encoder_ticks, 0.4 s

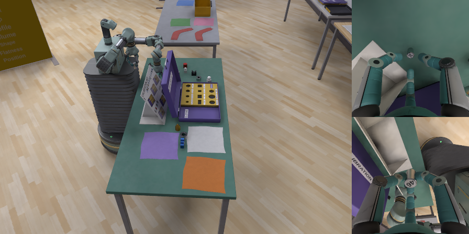R joints 152 59 -104 117 -99 139 58, 300 -300 340, 5 0 -100, -65 76 -3, 20, tips 0 -18 146, 16 10 147, -15 9 146. L joints 93 -2 -87 88 -124 113 137, 435 -107 75, 0 0 -100, 11 99 0, 40, tips 0 28 146, 24 -14 147, -24 -14 147. Torso joints 253. Base. Camera 764 -2053 1354, -8 75 -66, 100 7 -4
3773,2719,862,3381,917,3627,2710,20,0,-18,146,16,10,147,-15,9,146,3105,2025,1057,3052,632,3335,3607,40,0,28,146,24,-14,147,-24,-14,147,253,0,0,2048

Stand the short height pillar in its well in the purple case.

3774,2718,862,3379,917,3628,2708,5,1,-5,140,-2,-3,136,-1,3,139,3083,2027,1046,3056,619,3319,3616,40,0,28,146,25,-14,147,-25,-14,147,253,0,0,2048
